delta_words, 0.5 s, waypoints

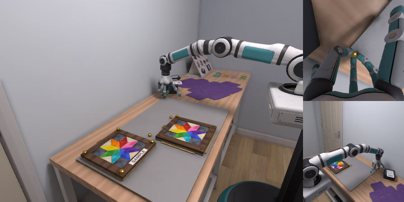R 91 481 1229, 0 100 0, -74 0 -68, 15, tips 0 -14 147, 108 -34 133, 10 13 146, -9 13 147, -107 -35 134. Base. Camera 520, -1 40 92, 100 3 0

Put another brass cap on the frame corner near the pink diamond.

R right 28 up 43 near 59 cw 1 close 4t500502499i500500500m499499499r501498499l500500500
